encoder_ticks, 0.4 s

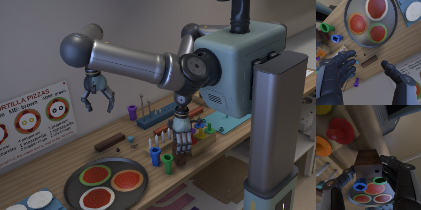R joints 89 -12 -112 114 -65 -16 57, 263 122 98, 4 13 -99, -92 39 1, 56, tips 0 -37 144, 23 34 146, 0 37 147, -23 36 147. L joints 133 57 -129 112 -80 20 9, 477 351 309, 0 -1 -100, 65 76 -1, 62, tips 0 41 144, 23 -39 146, 0 -39 147, -23 -39 147. Torso joints 866. Base. Camera -626 945 949, 68 -56 -47, -66 -75 -8
3063,1909,775,3348,1304,1869,2696,56,0,-37,144,23,34,146,0,37,147,-23,36,147,3561,2697,583,3324,1135,2276,2150,62,0,41,144,23,-39,146,0,-39,147,-23,-39,147,866,0,0,2048

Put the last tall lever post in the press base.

3111,1922,834,3398,1266,1905,2752,41,0,-9,137,23,20,143,0,20,143,-23,20,144,3551,2699,580,3327,1145,2266,2154,63,0,41,144,23,-39,146,0,-39,147,-23,-39,147,874,0,0,2048
